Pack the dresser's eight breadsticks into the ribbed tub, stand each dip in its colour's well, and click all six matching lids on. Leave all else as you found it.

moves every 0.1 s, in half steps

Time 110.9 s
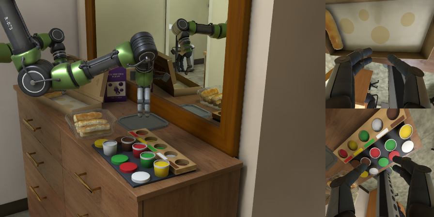C520 R487620589500600500502500400057t500462645i512537646m488537646e404589571 L384646725491599508559512420034t500526645i512475646m488476646e320591671

L415500620516488509500
L417500616514488508500
L426500603512490507500
L438498582510492506500
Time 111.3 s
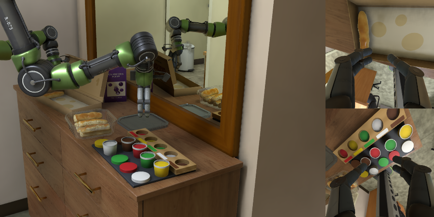C520 R487620590500600500502500400057t500462645i512537646m488537646e404589571 L370646744486598515564520426034t500526645i512475646m488476646e319590676

L459498553
hold
hold
hold
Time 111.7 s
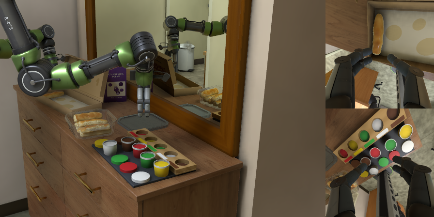C520 R487620590500600500502500400057t500462645i512537646m488537646e404589571 L365646751484597517565523428034t500526645i512475646m488476646e319590679

hold
L503504499t500509500i500491500m500491500
L506512501t500517500i500483500m500482500
L508518502498500499500t500524500i500476500m500476500
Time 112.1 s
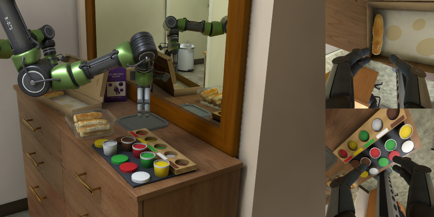C520 R487620589500600500502500400057t500462645i512537646m488537646e404589571 L366646751484597517565524428049t500534646i512468647m488468646e319590679

L511522504t500520500i500479500m500479500
L514526503497500496500i500487500
L516532504497500496500
L516534504497500496500
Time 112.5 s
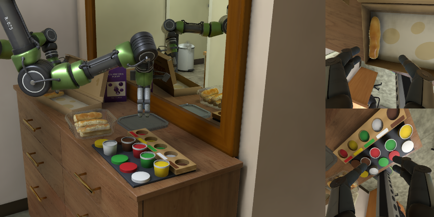C520 R487620590500600500502500400057t500462645i512537646m488537646e404589571 L368651752485598516565522427088t500553646i512448647m488448647e321589681

L516534504497500496500
L514530503497500496500
L511528501497500496500
L506522501
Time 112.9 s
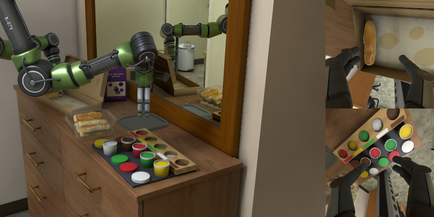C520 R487620590500600500502500400057t500462645i512537646m488537646e404589571 L371656752487598514566520427089t500554646i512447647m488447646e322588683

L504518500
L502516501
L502516501
L500516500
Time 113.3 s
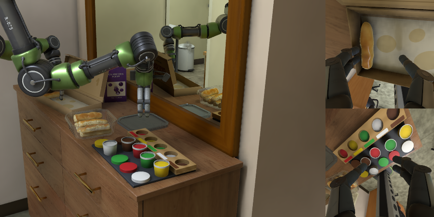C520 R487620590500600500502500400057t500462645i512537646m488537646e404589571 L372659753487598514566519427089t500554646i512447647m488447646e323587684

L498516499
L498516499
L497514498
L498510499
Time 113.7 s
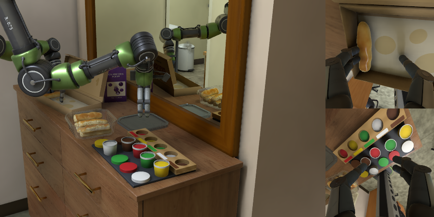C520 R487620589500600500502500400057t500462645i512537646m488537646e404589571 L372662753487598514566519427089t500554645i512447647m488447646e323587685

hold
hold
Lt500501500
hold
Lt500502500
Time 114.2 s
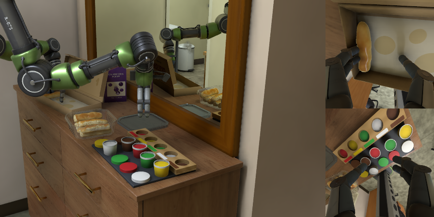C520 R487620589500600500502500400057t500462645i512537646m488537646e404589571 L372662753488598514566518427089t500553645i512447647m488447646e323587685

L498506499t500492500i500508500m500509500
L499504497504500505500t500488500i500512500m500513500
L500502496508498507500t500487500i500512500m500513500
L500502496509500508500t500487500i500512500m500513500
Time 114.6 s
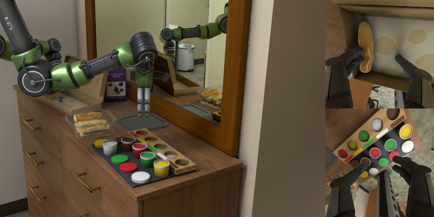C520 R487620589500600500502500400057t500462645i512537646m488537646e404589571 L372662752486598516565521427068t500543645i512457647m488457646e324587685

L501502494508500507500t500497500i500502500m500502500
L498502495508500507500t500491499i500507499m500507499
L499502493508500507500t500483497i500514498m500514498
L498500495509500508500t500477495i500519497m500519497
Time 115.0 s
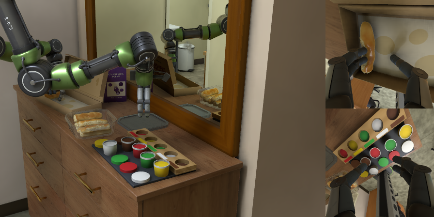C520 R487620589500600500502500400057t500462645i512537646m488537646e404589571 L372662752482596520564527428044t500528643i512467645m488468645e324588683

L500498496509500508500t500480495i500518497m500519497
L502500497509500508500t500510503i500497502m500496502
L500500496509500508500i500490503m500489503
L500502496508500507500i500487503m500486504
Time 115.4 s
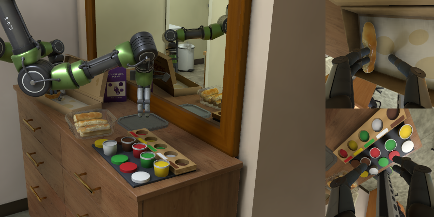C520 R487620589500600500502500400057t500462645i512537646m488537646e404589571 L373662751478594526563534430045t500530645i512468647m488468646e324588681

L500500496506500506500i500492501m500491502
Li500495501
L499502497t500505500m500498500
Lt500505501i500502500m500501500
Lt500506501i500504499m500502499
